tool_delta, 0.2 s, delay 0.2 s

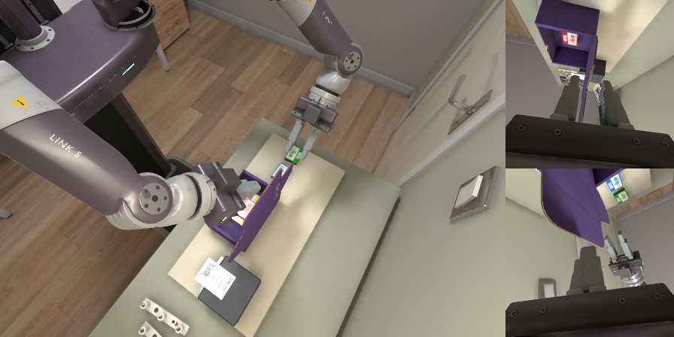R -15 459 185, 59 72 36, -52 0 86, 0. L 94 551 324, -40 71 -59, 83 0 -56, 30. Base. Camera 777, -2 89 45, 100 3 0

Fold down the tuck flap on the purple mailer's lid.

R497462530501499500500 L487502556500500502500 B500500500
